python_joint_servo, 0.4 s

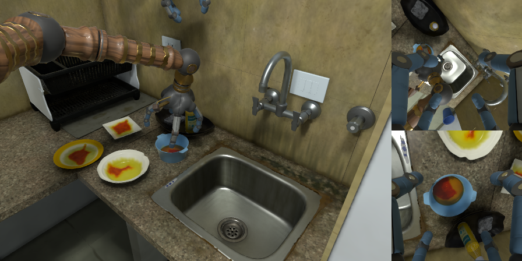R joints -56 83 108 74 108 78 109, 746 95 1005, -2 29 -96, 69 70 20, 166, tips 0 -93 179, 92 0 179, 0 92 179, -92 0 179. L joints 31 111 -92 76 -72 75 48, 851 95 1403, 24 -20 -95, 97 5 24, 108, tips 0 68 179, 60 0 178, 0 -60 178, -60 0 178. Torso joints 501. Camera 125 -584 1589, 62 56 -55, 67 -74 0
right.servo_j([-0.973, 1.455, 1.882, 1.291, 1.881, 1.362, 1.911])
right.gripper.move(0.166)
right.move_thumb(0.000, -0.093, 0.179)
right.move_index(0.092, 0.000, 0.179)
right.move_middle(0.000, 0.092, 0.179)
right.move_ring(-0.092, 0.000, 0.179)
left.servo_j([0.533, 1.935, -1.598, 1.333, -1.253, 1.311, 0.835])
left.gripper.move(0.108)
left.move_thumb(0.000, 0.068, 0.179)
left.move_index(0.060, 0.000, 0.178)
left.move_middle(0.000, -0.060, 0.178)
left.move_ring(-0.060, 0.000, 0.178)
torso.move(0.501)

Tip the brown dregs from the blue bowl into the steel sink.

right.servo_j([-0.965, 1.434, 1.894, 1.239, 1.895, 1.325, 1.940])
right.move_index(0.093, 0.000, 0.179)
right.move_middle(0.000, 0.093, 0.179)
right.move_ring(-0.093, 0.000, 0.179)
left.servo_j([0.533, 1.935, -1.597, 1.334, -1.253, 1.310, 0.833])
left.gripper.move(0.114)
left.move_thumb(0.000, 0.067, 0.179)
left.move_index(0.067, 0.000, 0.179)
left.move_middle(0.000, -0.067, 0.179)
left.move_ring(-0.067, 0.000, 0.179)
